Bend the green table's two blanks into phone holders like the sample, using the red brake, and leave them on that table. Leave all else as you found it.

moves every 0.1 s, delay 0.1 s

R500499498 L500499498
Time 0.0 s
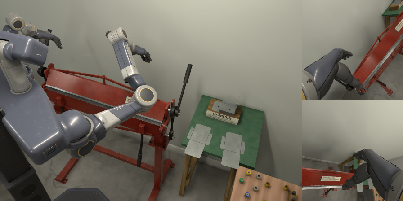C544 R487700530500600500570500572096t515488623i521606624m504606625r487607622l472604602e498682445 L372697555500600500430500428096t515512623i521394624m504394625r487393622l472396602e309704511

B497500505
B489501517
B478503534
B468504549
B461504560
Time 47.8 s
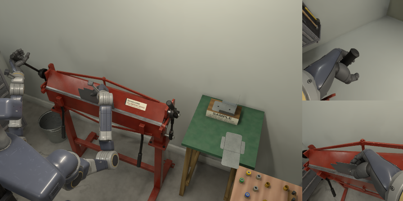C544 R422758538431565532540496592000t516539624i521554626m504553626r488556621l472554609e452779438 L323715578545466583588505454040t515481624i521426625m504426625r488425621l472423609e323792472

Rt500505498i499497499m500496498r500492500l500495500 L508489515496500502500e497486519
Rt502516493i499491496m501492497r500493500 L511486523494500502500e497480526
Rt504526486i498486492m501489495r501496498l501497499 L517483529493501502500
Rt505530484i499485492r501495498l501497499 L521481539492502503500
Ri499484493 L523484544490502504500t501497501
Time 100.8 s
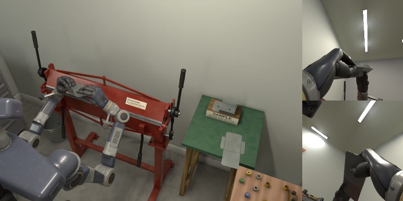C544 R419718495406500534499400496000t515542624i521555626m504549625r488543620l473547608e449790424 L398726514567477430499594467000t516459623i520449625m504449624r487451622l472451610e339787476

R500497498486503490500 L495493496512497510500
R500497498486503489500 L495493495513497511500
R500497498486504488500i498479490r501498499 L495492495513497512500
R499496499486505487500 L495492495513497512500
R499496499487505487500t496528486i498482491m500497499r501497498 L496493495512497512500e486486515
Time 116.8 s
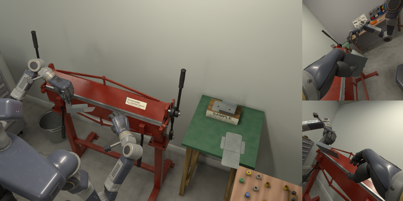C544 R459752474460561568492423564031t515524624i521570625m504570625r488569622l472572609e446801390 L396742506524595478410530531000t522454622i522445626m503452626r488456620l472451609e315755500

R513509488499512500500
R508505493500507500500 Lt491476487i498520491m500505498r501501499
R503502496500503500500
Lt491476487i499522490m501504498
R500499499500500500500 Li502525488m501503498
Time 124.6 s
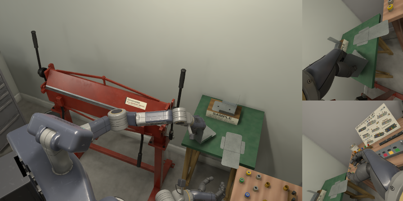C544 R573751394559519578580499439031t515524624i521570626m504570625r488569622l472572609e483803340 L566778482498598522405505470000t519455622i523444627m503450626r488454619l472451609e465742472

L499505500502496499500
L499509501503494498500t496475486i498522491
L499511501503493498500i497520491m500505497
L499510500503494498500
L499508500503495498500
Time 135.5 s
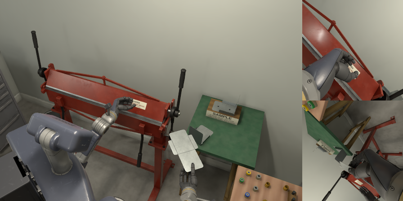C544 R549770425503471596506596529000t516540624i522550625m506551625r488550621l473548609e485803346 L480751511589519541541500409027t515474624i521432626m504431626r488431622l472429609e407803435

R453502503497482499500
R454503504498482499500
R462503503498485499500e497500495
R475502502499490499500
R486500500500494500500
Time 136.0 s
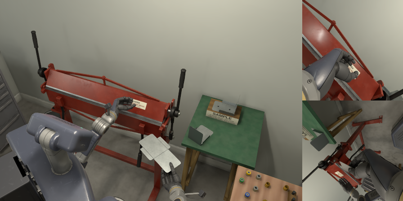C544 R527772427475476594501597525000t516540624i522550625m506551625r488550621l473548609e482803344 L480751511589519541541500409027t515474624i521432626m504431626r488431622l472429609e407803435

R494499500
hold
hold
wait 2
B500501501
B498507507
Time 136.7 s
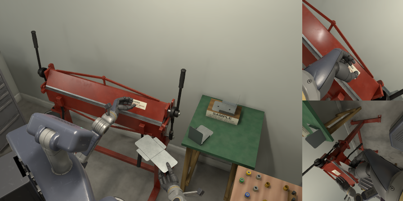C544 R525772427473477593500597524000t516540624i522550625m506551625r488550621l473548609e482803345 L480751511589519541542500409027t515474624i521432626m504431626r488431622l472429609e407803435

B494517520
R497499501 B489530535
B485541547
R495498502 B482549557
B480554564
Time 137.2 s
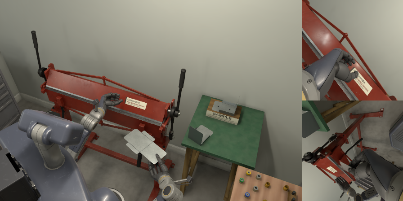C544 R505772446462476590498597524000t516540624i522550625m506551625r488550621l473548609e469803362 L450751525584519551552500415027t515474624i521432626m504431626r488431622l472429609e382803441

B478557568
B478558568
B479555565
B481550559
B484542550
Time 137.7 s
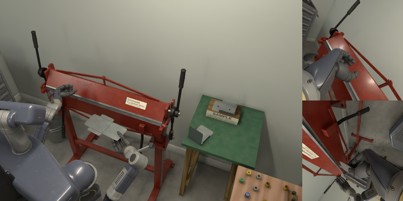C544 R453772479441477577492597523000t516540624i522550625m506551625r488550621l473548609e441803388 L380751541568519570572500430027t515474624i521432626m504431626r488431622l472429609e337803443

B489532538
B493521525
B497509511
hold
hold
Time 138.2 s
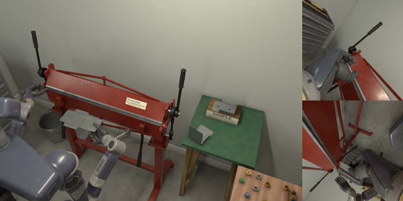C544 R431772488433477571489597522000t516540624i522550625m506551625r488550621l473548609e431803395 L351751542561519577578500438027t515474624i521432626m504431626r488431622l472429609e322803441

R503502507500500502500 L497495503t500506501i500494500m500494500r500494500l500494500 B500501501
R504504516500500503500 L489490508501499499500
R509507526500499504500 L483481516501498499500t500505500
R514509532500499505500 L480473522501497499500
R515510531500500505500 L478468526502496499500
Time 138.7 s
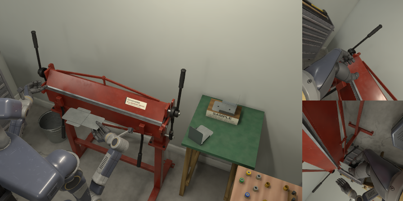C544 R434775497434474570485597521000t516540624i522550625m506551625r488550621l473548609e436802401 L347745548559518579580500440039t515480625i521426626m504426626r488426622l472423609e319800453

R512508526500500504500 L476467527502496498500
R509505520 L475466527502496498500
R507503515500501501500t502530485i497482491 L476466528502496498500e486476539
R506502513 L479468531502496498500e487474536
R506501513 L482470533502496498500
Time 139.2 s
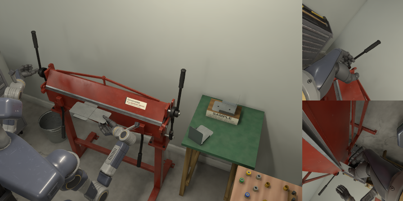C544 R440779510435472571481596521000t516540624i522550625m506551625r488550621l473548609e441799408 L334727564554513583584499446039t515480624i521426626m504425626r488425622l472423609e311788476

R505500513 L485471536502496498500
R505499511 L489473538502496499500
R504499507 L493477539502496499500
R503499504 L498481538502497499500e503475522
L504488535502498499500e505479518
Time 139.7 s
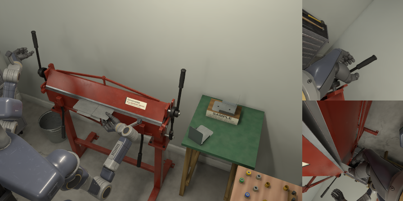C544 R443779516435472571481596521000t516540624i522550625m506551625r488550621l473548609e444797412 L327713586549509587587499451040t515480624i521426626m504425626r488425622l472423609e311773490

L510495532e509483514
L514500529e511486511
L514501524500499500500e511488510
L511502517e508492507
L507500510
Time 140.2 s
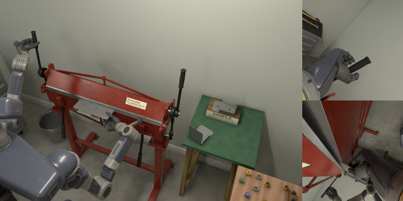C544 R443779516435472571481596521000t516540624i522550625m506551625r488550621l473548609e444798412 L333711602547508588588498453040t515480624i521426626m504425626r488425622l472423609e315766496

L503500503
L501499499
hold
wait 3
R501499498 L501499498
hold
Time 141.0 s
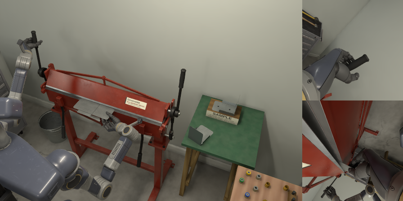C544 R443779516435472571481596521000t516540624i522550625m506551625r488550621l473548609e444797412 L334712604547508588588498453040t515480624i521426626m504425626r488425622l472423609e316766497

hold
hold
L504499506t500496500i500506499m500505499r500505500l500504500
R500499499500499500500 L508500512t500495500i500507499m500506499l500505500
R500499500499499500500 L506500509t500495500i500506500m500505500r500505500l500505500
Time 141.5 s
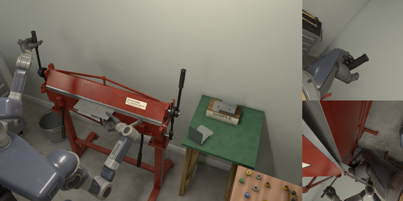C544 R443779516435472571481596521000t516540624i522550625m506551625r488550621l473548609e445797412 L335712606547508588588499453034t515479624i521429625m504428625r488428622l472426609e317764498

Lt500496500i500504500m500505500r500505500l500505500
R500498499499499501500 Lt500496500i500504500m500505500r500505500l500505500
Lt500496500i500505500m500505500r500505500l500505500
L500499499t500496500i500505500m500505500r500505500l500505500
Lt499496500i500505500m500505500r500505500l500505500
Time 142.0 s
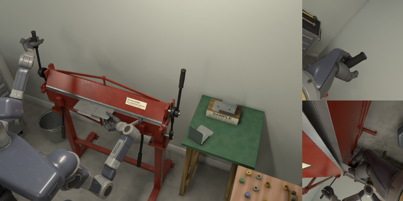C544 R443779516434474570481596518000t516540624i522550625m506551625r488550621l473548609e445797413 L336712608547508588588498453020t516472624i521437625m504436625r488436622l472434609e318764498

Lt499496500i500505500m500505500r500506500l500505500
Lt500496500i500505500m500505500r500506500l500505500
Lt500496500i500505500m500505500r500506500l500505500
Lt500495500i500505500m500505500r500506500l500505500
Lt500495500i500506500m500505500r500505500l500505500
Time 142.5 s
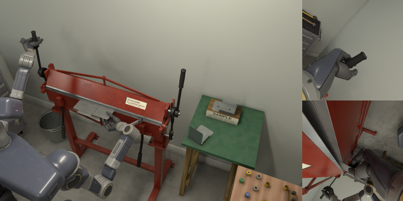C544 R443779516434473570481596518000t516540624i522550625m506551625r488550621l473548609e445797413 L336712608547508588588498453006t515466624i521445626m504444625r488445622l472442609e318763498

L500499497t500495500m500505500l500505500
L497498491502500500500t500495500i500502499l500503500
L494497482503500499500t500495500
L491496472506500498500t501493497i499509497m501502499r500504500l500504500
L487496465508500498500t502480491i498517494m501504497l501502500
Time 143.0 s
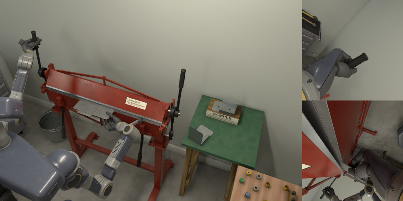C544 R443779516434474570481596518000t516540624i522550625m506551625r488550621l473548609e445797413 L334712604547506588588499453002t515463626i522442627m504450625r488449622l471445610e316768495

L485498459509500497500t504467484i497526490m501508495r501508496l502506498e490529477
L483500452510499497500t504464483i498528489m501511494r502511495l503508497e491532472
L483505452509499497500l502507498e495533469
R500498497 L485508455508500497500r502511495e498532467
L487511460507500497500e501528467
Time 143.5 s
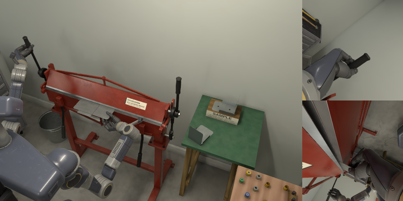C544 R443779516434474570481596518000t516540624i522550625m506551625r488551621l473548609e445797412 L326713587547487587588504453003t517464625i521442627m505449626r486445625l470443611e313784481

L489513465506499497500e503525468
L491513471505499497500
L493512475504500497500
L495511480503500498500
L497510483501500498500
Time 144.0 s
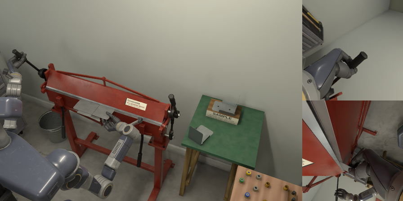C544 R443779516434474570481596518000t516540624i522550625m506551625r488551621l473548609e445797413 L320719573546474585589506454000t516462624i521444627m506451625r486444625l470444611e315794467

L498507487500500498500t503469485m499507496r503514494l503507498
L500505491
Lt503469485r502512494
hold
Rt503530485i497482491
hold
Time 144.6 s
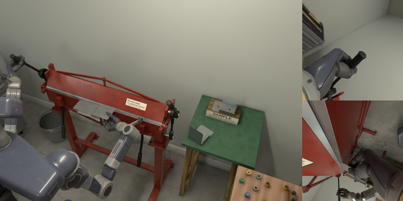C544 R443779516434474570481596518000t515540624i521550625m506551625r488551621l473548609e445797412 L319721571545472585589507455000t517461624i521444627m504451625r486444625l469445611e316796464

R501499498500500500500t502523489i498486493m499493496r501498499 Lt502476490i499519493m501505497r502508497l502504499
Rt501508497i500495498m499498499r500499500 L502502496t500492497i500506498m500502499r501503499l501502500
Rt500499500i502501500m500501500r500501500l500501500 L503500499t500501500i499500500m500499500r500499500l500499500
R502499496t501498500i503502500m501502500r500502500l500502500 L504498501498500499500t500502500i498498500m500498500r500498500l500499499
R505499494t500497500i501503500m501503500r500504500l500504500 L505498502498500499500t500502500i499496500m500497500r500496500l500497499
R510499491t500496500i501503500m501503500r500504500l499505500 L504498503t500503500i500494501m500496500r500496500l501496500
